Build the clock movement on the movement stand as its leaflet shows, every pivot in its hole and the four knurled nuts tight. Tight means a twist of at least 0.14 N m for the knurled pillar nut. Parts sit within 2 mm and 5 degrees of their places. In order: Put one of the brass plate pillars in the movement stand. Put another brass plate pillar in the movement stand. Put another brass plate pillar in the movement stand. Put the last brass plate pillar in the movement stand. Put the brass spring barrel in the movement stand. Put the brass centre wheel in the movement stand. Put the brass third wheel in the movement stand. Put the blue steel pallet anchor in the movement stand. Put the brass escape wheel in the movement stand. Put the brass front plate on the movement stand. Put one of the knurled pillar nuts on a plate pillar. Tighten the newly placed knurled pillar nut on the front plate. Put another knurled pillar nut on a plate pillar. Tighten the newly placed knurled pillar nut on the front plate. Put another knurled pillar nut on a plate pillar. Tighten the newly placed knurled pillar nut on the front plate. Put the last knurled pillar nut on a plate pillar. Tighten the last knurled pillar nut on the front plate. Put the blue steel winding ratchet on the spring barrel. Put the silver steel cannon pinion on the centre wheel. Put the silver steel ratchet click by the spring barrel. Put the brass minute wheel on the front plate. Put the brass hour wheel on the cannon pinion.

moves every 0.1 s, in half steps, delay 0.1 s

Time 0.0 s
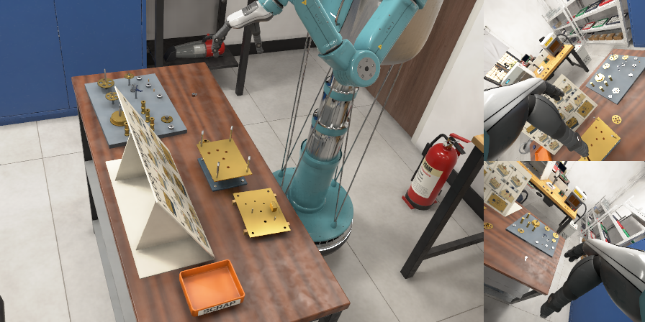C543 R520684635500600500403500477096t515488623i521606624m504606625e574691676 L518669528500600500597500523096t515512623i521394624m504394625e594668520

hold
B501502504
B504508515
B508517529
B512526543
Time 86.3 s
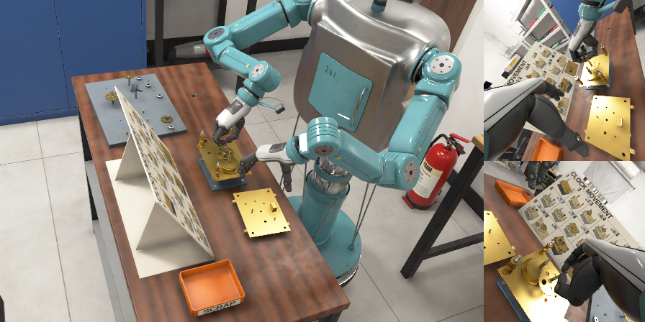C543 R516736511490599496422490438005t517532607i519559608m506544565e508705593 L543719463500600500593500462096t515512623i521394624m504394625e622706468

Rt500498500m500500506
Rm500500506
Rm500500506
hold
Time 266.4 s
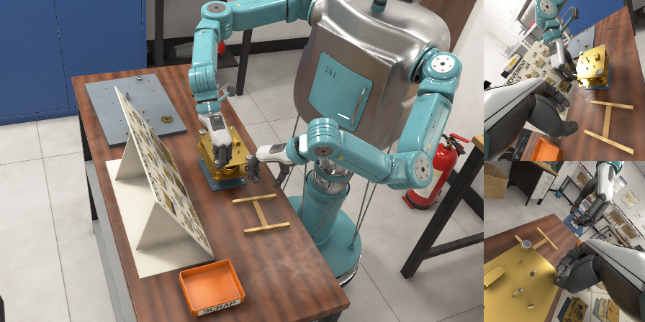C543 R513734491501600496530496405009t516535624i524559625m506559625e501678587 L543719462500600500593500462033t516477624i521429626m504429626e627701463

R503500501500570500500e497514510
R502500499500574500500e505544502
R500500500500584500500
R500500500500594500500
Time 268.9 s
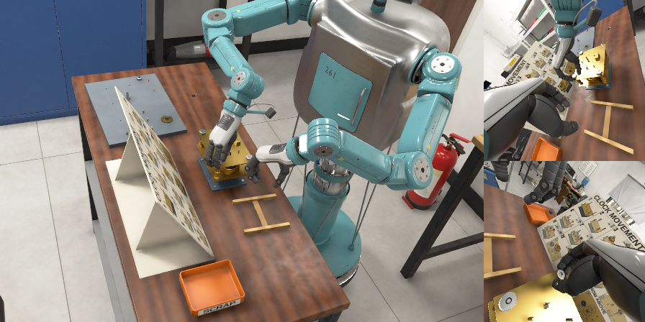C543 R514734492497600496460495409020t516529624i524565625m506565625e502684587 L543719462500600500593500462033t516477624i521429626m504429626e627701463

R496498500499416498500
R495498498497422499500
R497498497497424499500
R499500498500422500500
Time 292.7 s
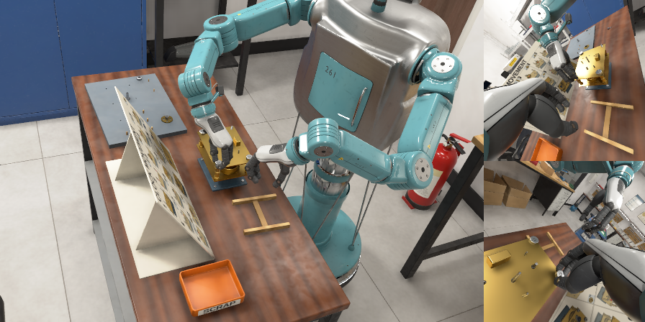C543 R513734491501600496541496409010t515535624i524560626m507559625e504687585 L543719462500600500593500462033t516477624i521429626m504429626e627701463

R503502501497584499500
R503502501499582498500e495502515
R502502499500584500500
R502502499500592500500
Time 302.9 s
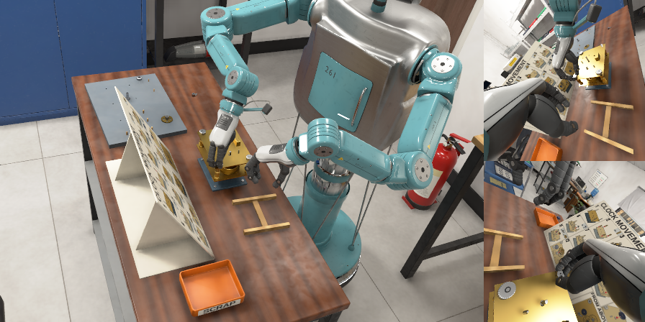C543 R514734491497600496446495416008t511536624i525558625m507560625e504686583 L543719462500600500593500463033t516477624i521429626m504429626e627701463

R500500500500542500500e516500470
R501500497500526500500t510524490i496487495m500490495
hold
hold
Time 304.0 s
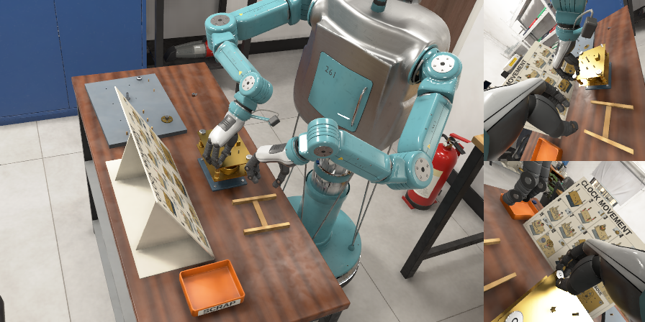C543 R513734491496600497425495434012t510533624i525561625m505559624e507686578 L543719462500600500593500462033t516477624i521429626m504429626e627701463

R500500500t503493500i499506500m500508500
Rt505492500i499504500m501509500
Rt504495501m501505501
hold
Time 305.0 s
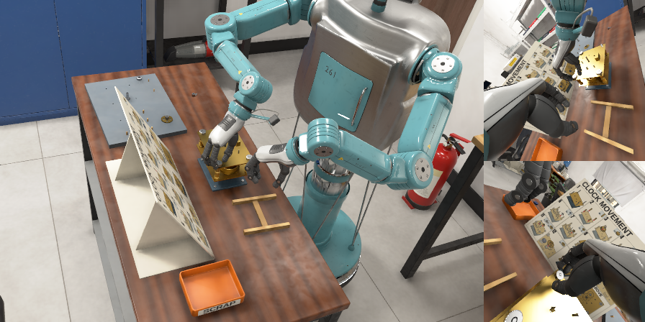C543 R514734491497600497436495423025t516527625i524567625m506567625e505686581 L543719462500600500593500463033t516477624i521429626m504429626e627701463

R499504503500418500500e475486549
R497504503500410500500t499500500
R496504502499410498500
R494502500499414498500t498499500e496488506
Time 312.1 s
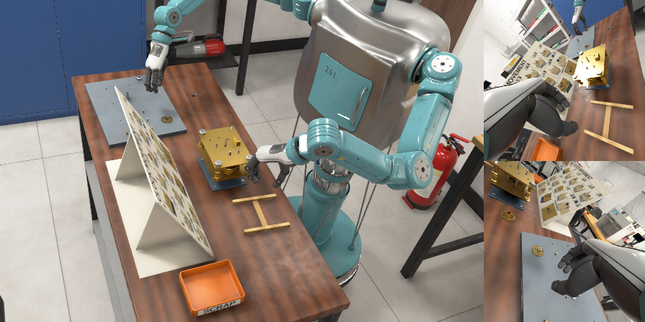C543 R455744587499600495471495404027t515526625i524568625m506568626e511675659 L543719462500600500593500463033t516477624i521429626m504429626e627701463

R442522597500490500500
R444524594500490500500
R446524589500490500500e482516471
R454524573e479516465
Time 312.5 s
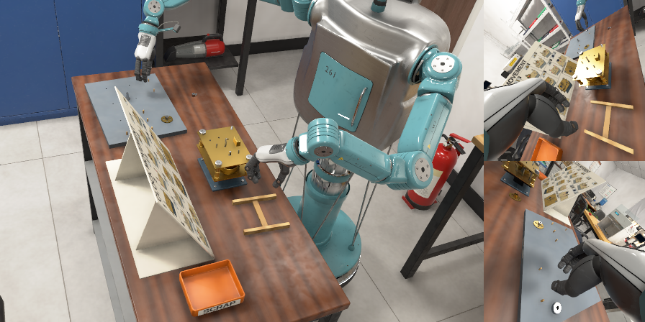C543 R444749607500600494478494403027t515526625i524568625m506568626e508677656 L543719462500600500593500462033t516477624i521429626m504429626e627701463

R468524548501496502500
R485520528
R496510510
hold
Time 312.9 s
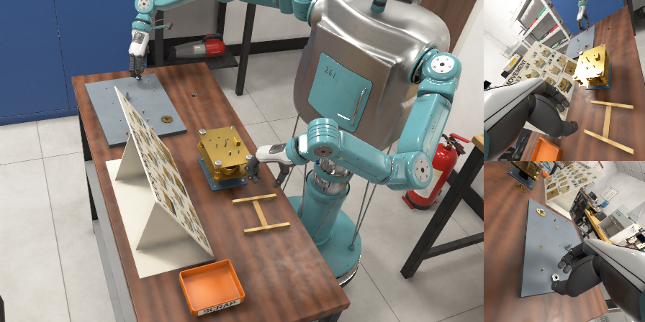C543 R439752614499600494480494402027t515526625i524568625m506568626e506680651 L543719462500600500593500462033t516477624i521429626m504429626e627701463

hold
hold
R498508501
R499516498
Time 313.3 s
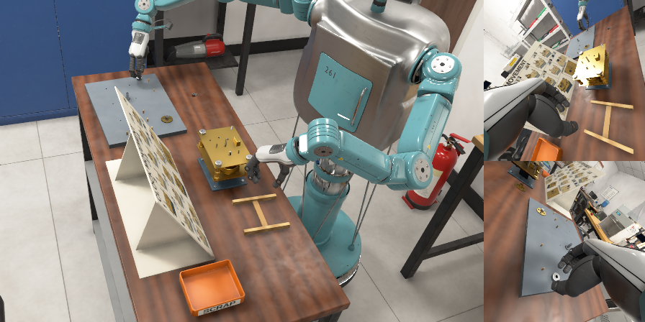C543 R439753614499600495480495402027t515526625i524568625m506568626e506681651 L543719462500600500593500463033t516477624i521429626m504429626e627701463

R498520496
R499518498
R500512500
hold
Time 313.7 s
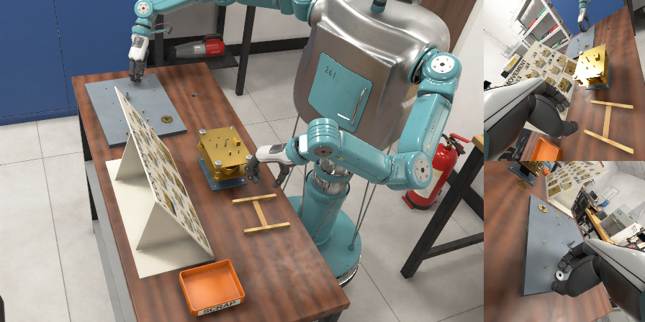C543 R439756614499600495480494402027t516526625i524568625m506568626e505682649 L543719462500600500593500462033t516477624i521429626m504429626e627701463

hold
Rt499504500i500498501m500497500
Rt499506500i500496501m500495500
Rt499506500i500495500m500495500
Rt499507499i500493499m500494499
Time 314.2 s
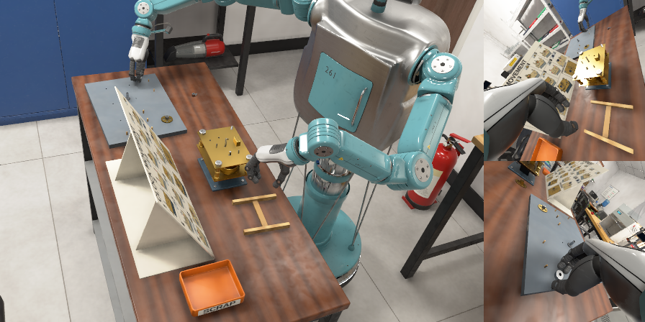C543 R439756614499600495480495402022t516528625i524565626m506565626e505682649 L543719462500600500593500462033t516477624i521429626m504429626e627701463

Rt499508499i500493499m500494500
Rt500508499i500494500m500495500
Rt500507499i500497500m500495500
R501504497500500500500t500504499i500499500m500499500
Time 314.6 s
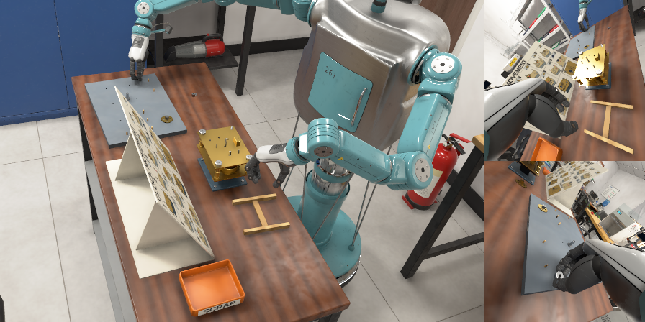C543 R439756614499600495480495402012t515532625i524559626m506559626e505682649 L543719462500600500593500462033t516477624i521429626m504429626e627701463

Rt500508497i499498498m500498498
Rt501511496i499497498m500497497
Rt501511497m500497498
Ri499496499m500496499
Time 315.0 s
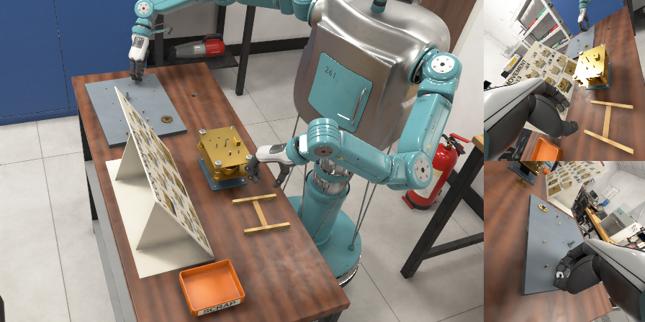C543 R439756614499600495480495402010t515533624i524559625m506559625e505682649 L543719462500600500593500462033t516477624i521429626m504429626e627701463

hold
hold
hold
R500494500
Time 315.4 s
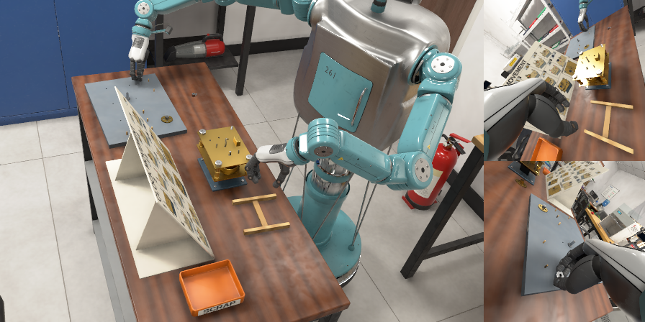C543 R439756614499600495480495402010t515533624i524559625m506558625e505682649 L543719462500600500593500462033t516477624i521429626m504429626e627701463

R500488500
R500482500
R500482500
R500488500
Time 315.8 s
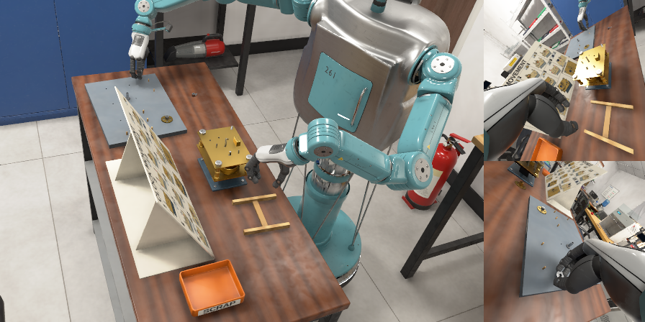C543 R439753614499600495480495402010t515534624i524559625m506559625e506681651 L543719462500600500593500462033t516477624i521429626m504429626e627701463

hold
hold
hold
R508494493500494500500
R518488482500486500500
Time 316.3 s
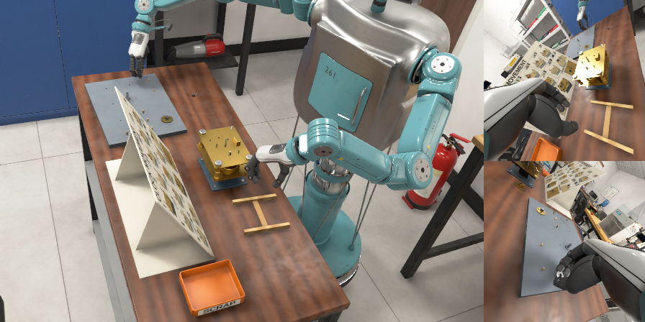C543 R440752613499600495483495402010t515534624i524559625m506559625e506680651 L543719462500600500593500462033t516477624i521429626m504429626e627701463

R536482461500468500500
R553480444500448500500
R561480434500438500500
R564480430500436500500
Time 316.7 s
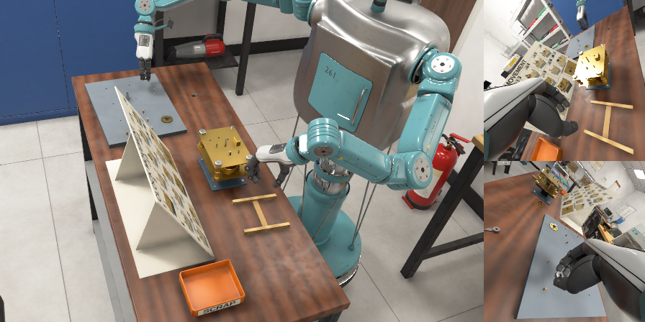C543 R450748603500600495514495401010t515534624i524559625m506559625e506679650 L543719462500600500593500463033t516477624i521429626m504429626e627701463

R569480431500436500500
R569480431499436498500
R568480429499436498500
R567480427499436498500e483496457
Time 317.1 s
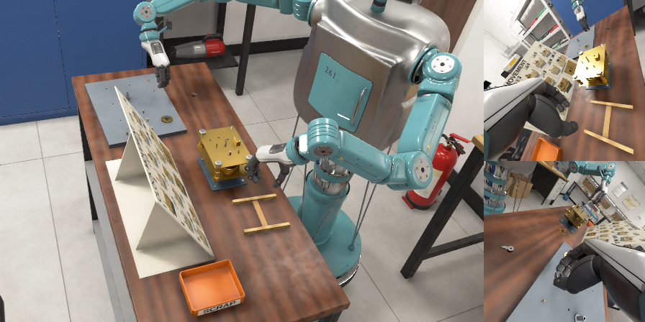C543 R464744588502600495558495419010t515534624i524559625m506559625e503679645 L543719462500600500593500462033t516477624i521429626m504429626e627701463

R566480430500436500500m500495498e480494452
R567480431500438500500e481500449
R569482431499438498500e480502441
R568480429499436498500e481500432
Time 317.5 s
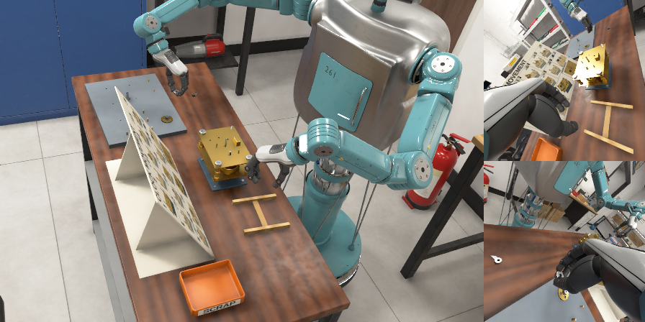C543 R479740574504600497588495453010t515533624i524559625m506559625e499679634 L543719462500600500593500463033t516477624i521429626m504429626e627701463

R566480430500436500500e483496427
R568480429500438500500
R568480429499438498500
R568480429499436498500
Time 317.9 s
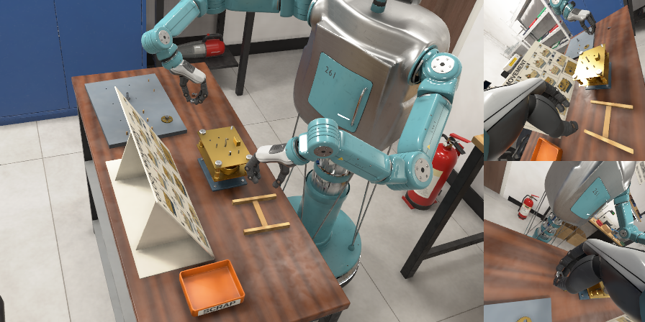C543 R494736559505600499600495499010t515533624i524559625m506559625e496678618 L543719462500600500593500462033t516477624i521429626m504429626e627701463

R566480430500436500500
R568480429500438500500
R568480429500438500500e516488396
R567480431499438498500e523476393
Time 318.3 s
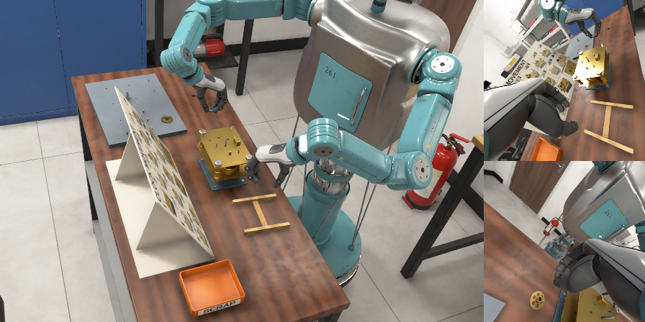C543 R508731544505600501590495544010t515533624i524559625m506559625e498678597 L543719462500600500593500462033t516477624i521429626m504429626e627701463

R562482436499438498500e531462396
R555490445500444500500e536456408
R538500461500464500500e529470438
R523508478498484501500e517484463
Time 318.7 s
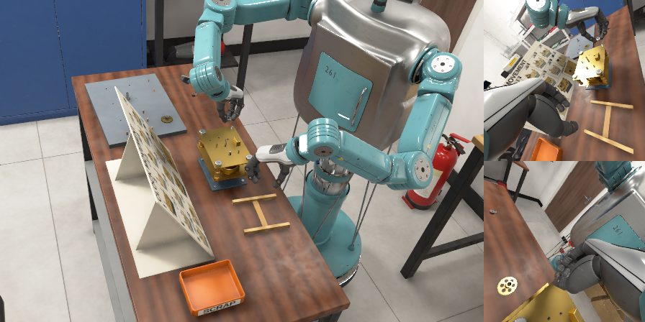C543 R520729533505600503567494574010t515533624i524559625m506559625e505670578 L543719462500600500593500463033t516477624i521429626m504429626e627701463

R509508490e507498484
Re501502497
hold
R500500500500500500500
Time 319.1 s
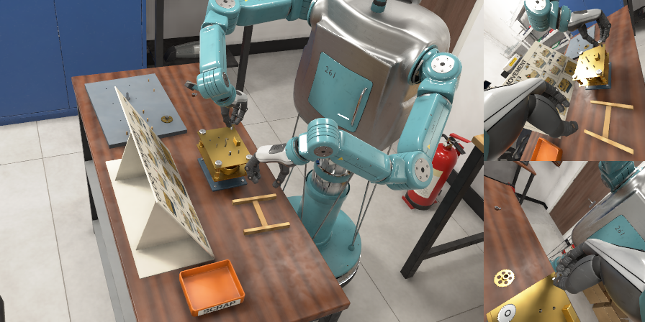C543 R521730531505600503565495576010t515533624i524559625m506559625e506670576 L543719462500600500593500462033t516477624i521429626m504429626e627701463

hold
R501502502
R501504502
hold
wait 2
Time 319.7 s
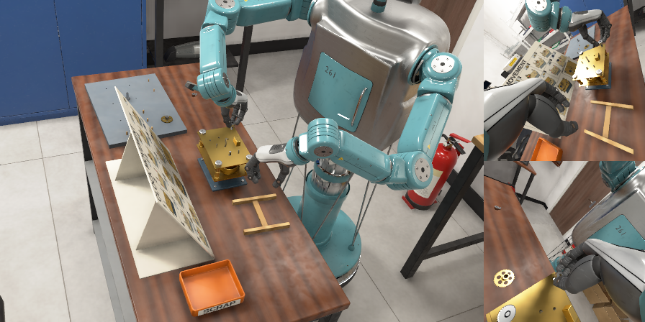C543 R521731531505600503565495576010t515533624i524559625m506559625e506670576 L543719462500600500593500462033t516477624i521429626m504429626e627701463

R501500497
hold
Rt501508498m499494497
hold
hold
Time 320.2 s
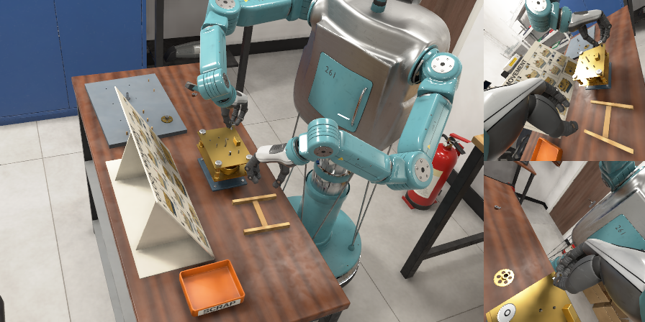C543 R521731531505600503565495576010t516533625i524559625m506558625e506670576 L543719462500600500593500463033t516477624i521429626m504429626e627701463

R500502500
R500506500
R500508500502500499500
R500506500504500498500t500509498m500496499
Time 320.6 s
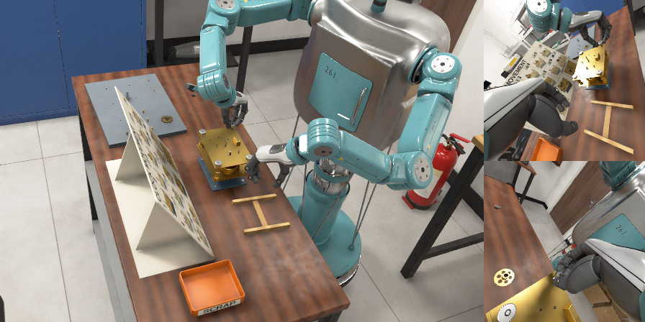C543 R521732531505600503565494576010t516533625i523559625m506557625e506671576 L543719462500600500593500462033t516477624i521429626m504429626e627701463

hold
hold
hold
R500504500t500511496i500495498m500495497
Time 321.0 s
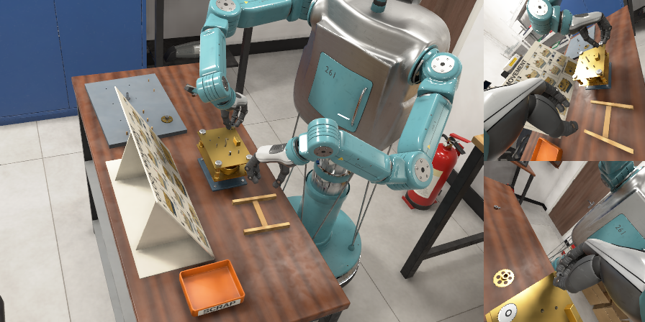C543 R521732531505600505565493576010t516533625i523559625m506558625e506671575 L543719462500600500593500462033t516477624i521429626m504429626e627701463

R500506500499500503500t500516494i499492497m500492495
R500508500t500518493i499491497m500491495
R500506500499504503500t501518494
R500504500499522503500
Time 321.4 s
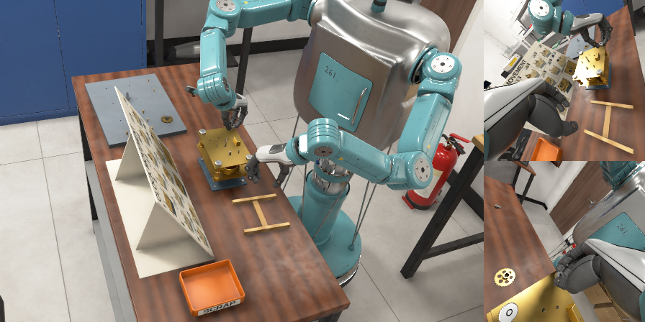C543 R521733531504600504566494575008t515534624i525557625m506558624e506672575 L543719462500600500593500462033t516477624i521429626m504429626e627701463

R500502500501546502500
R498502501500574500500e474500552
R499502503499594498500
R499502503500606500500e465498599
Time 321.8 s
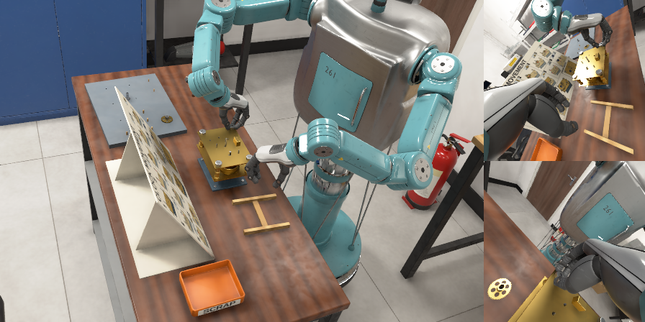C543 R521734531504600502593495535008t515534624i525557625m506558624e501672586 L543719462500600501593500462033t516477624i521429626m504429626e627701463

R499502503500608500500
R499502503500608500500e478490609
R499502503499608498500
R500502504497608499500e493476600
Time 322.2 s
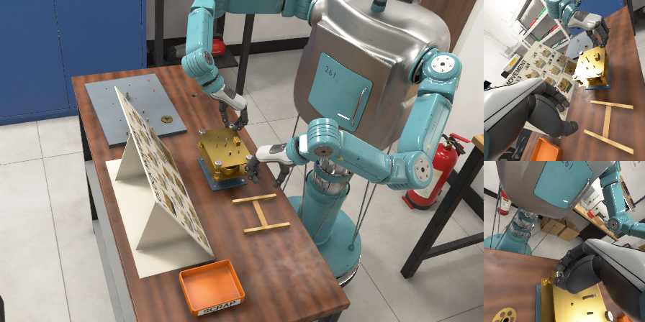C543 R521734531504600499591496459008t515534624i525557625m506558624e496670607 L543719462500600500593500462033t516477624i521429626m504429626e627701463

R500502504498604501500
R501502502499586498500e503460550
R501502502499566498500
R501502502500554500500
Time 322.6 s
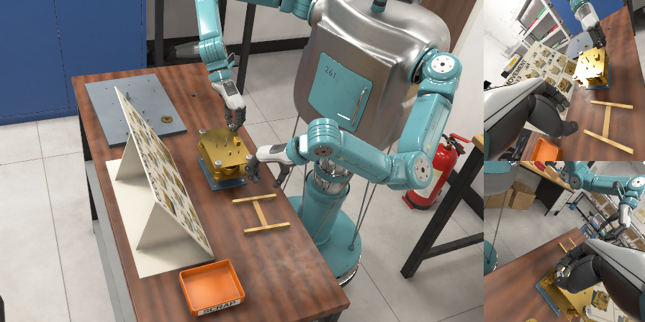C543 R521734532502600496544496410008t515535624i525558625m506558625e496662620 L543719462500600501593500462033t516477624i521429626m504429626e627701463

R501502502500552500500e506472508
R503502503500554500500e502510514
R503502503499556498500
R503502501499558498500
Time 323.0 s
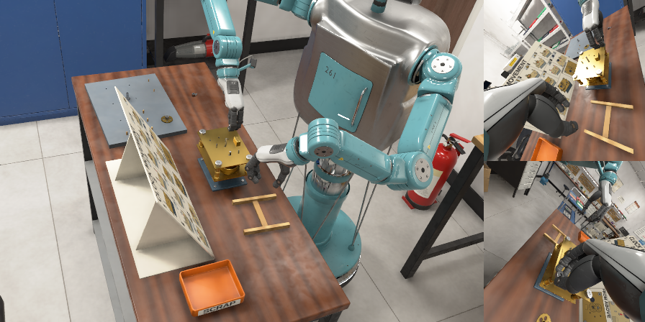C543 R521734532500600495512495401008t514535624i525557625m506559625e497662623 L543719462500600501593500463033t516477624i521429626m504429626e627701463

R503502501500564500500
R503502501500580500500
R502502499500596500500t504516495i497491497
R502502499500604500500e499522408
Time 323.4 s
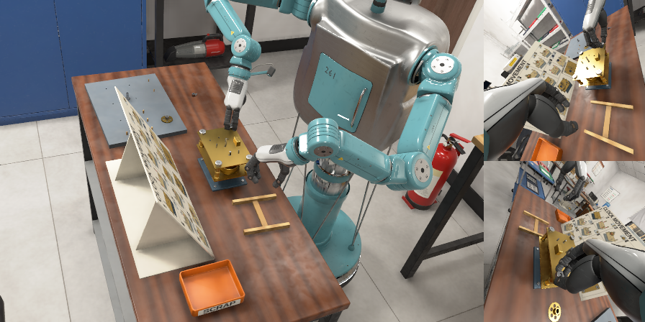C543 R521734532498600496457495410008t515535624i525558625m506558625e496669617 L543719462500600500593500462033t516477624i521429626m504429626e627701463

R502502499500604500500
R502502499500586500500
R502502499503564501500t502513496i498493497m500493497
R503502501503536501500t500504499i499498499m500498499e509506453
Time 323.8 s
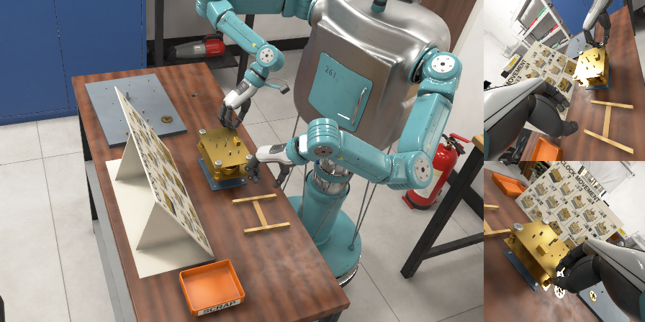C543 R521734531496600497412495452009t516534624i524558625m506558625e497673598 L543719462500600500593500463033t516477624i521429626m504429626e627701463

R503502501t500499500i500501500m500501500
Ri500501500m500501500
Rt500498500i500502500m500502500
Rt500498500i500502500m500502500
Rt500496500i500505500m500504500
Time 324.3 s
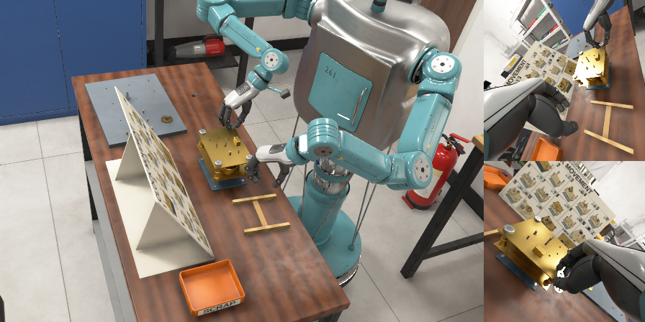C543 R522734531495600498410495457014t515532625i524561625m506561625e498672596 L543719462500600500593500462033t516477624i521429626m504429626e627701463

Rm500505500
hold
Ri500501500m501501500
R500500500500496500500
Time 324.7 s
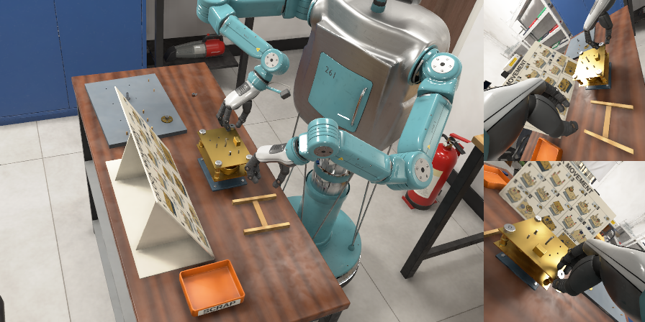C543 R522734532495600498410495457022t515529625i524565625m506566625e498672596 L543719462500600500593500462033t516477624i521429626m504429626e627701463

R500500500500478500500
R498500501500456500500
R499500503500426500500e487482585
R499500503499404498500
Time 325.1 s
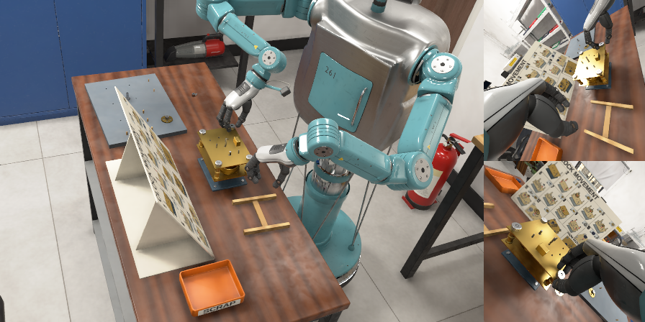C543 R522734531496600497427495431021t515529625i524565625m507565625e496670606 L543719462500600501593500462033t516477624i521429626m504429626e627701463

R499500503499396498500
R496500502500398500500e504470578
R498498501499414498500e506454541
R497496499499432498500
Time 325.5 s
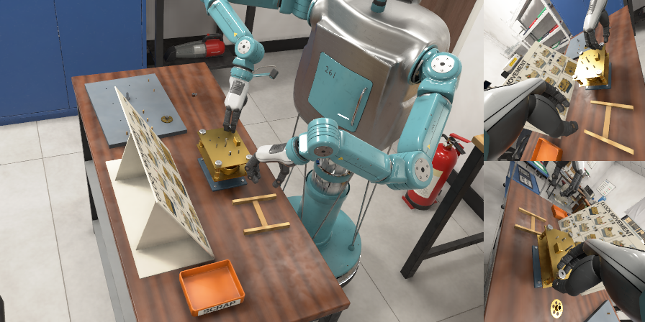C543 R522734532499600496490496401021t515529625i524565625m507565625e496664622 L543719462500600500593500462033t516477624i521429626m504429626e627701463

R497498499499442498500
R497500499499446498500
R497498497498448501500e500494494
R497498497498448501500e497526497
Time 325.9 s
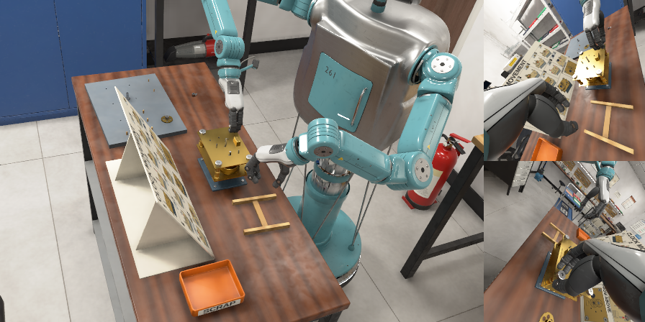C543 R521734532501600496525496403021t515529625i524565625m507565625e497659621 L543719462500600500593500462033t516477624i521429626m504429626e627701463

R498500501500448500500e495550498
R500502500500446500500e495558493
R500502500500430500500
R499500498500408500500
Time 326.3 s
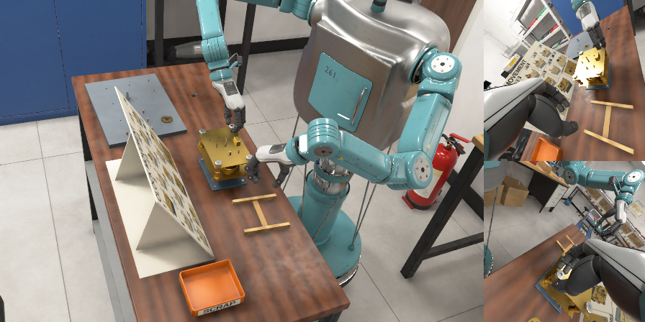C543 R521734532502600496561495421021t515529625i524565625m507565625e496669618 L543719462500600500593500463033t516477624i521429626m504429626e627701463

R499500498500394500500
R501500497500390500500
R501500497500390500500
R501500497501392502500e524502389
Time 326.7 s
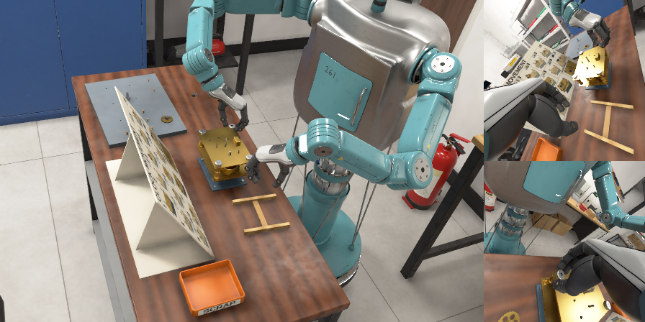C543 R521734531505600498599495484021t515529625i524565625m507565625e497675599 L543719462500600500593500463033t516477624i521429626m504429626e627701463

R501502497501392502500e532486388
R498500496502392504500t500502500i500498500m500499500
R499500498502408504500t500506500i500495500m500496500
R500502500502432504500i500495500e526492446
